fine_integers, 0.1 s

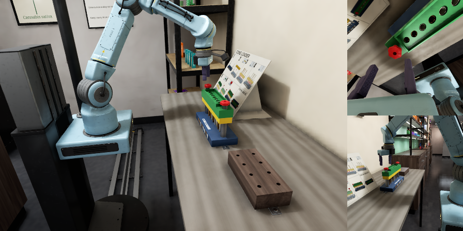R 531 -22 205, 5 -2 -100, -46 -89 0, 60. Base. Camera 295 -897 428, 10 91 -40, 99 -12 -4
53062,-2227,20520,30393,-7363,787,6027,0,0,0

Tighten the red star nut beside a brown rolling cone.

51676,-2158,22426,30926,-3742,2687,6027,3,16,-1
